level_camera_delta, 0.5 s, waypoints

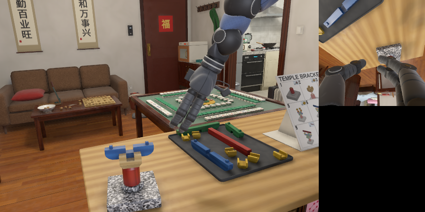R 50 242 677, -48 87 9, -15 2 -99, 30, tips 0 -27 176, 15 26 178, -15 26 178. Base. Camera 430, -1 27 96, 100 4 0

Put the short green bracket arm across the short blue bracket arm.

R631531617497568507501t500500500i500500500m500500500 B500500500
